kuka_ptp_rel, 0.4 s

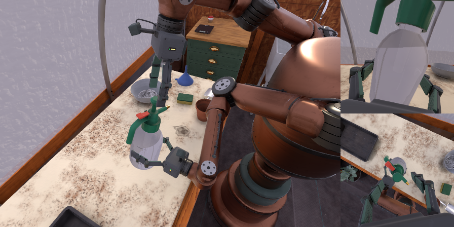R joints 125 1 -78 26 -66 91 -165, 545 295 398, 16 19 -97, 63 -77 -5, 92. L joints 84 -23 125 129 32 -104 70, 602 342 149, 99 -13 6, -11 -97 -21, 117. Torso joints 455. Camera 341 664 737, 28 -64 -72, -92 -39 -1

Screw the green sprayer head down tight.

R: PTP_REL {A1 -4.69, A2 -1.60, A3 -1.66, A4 3.31, A5 -2.33, A6 -5.90, A7 0.06}
L: GRIP(107.3)
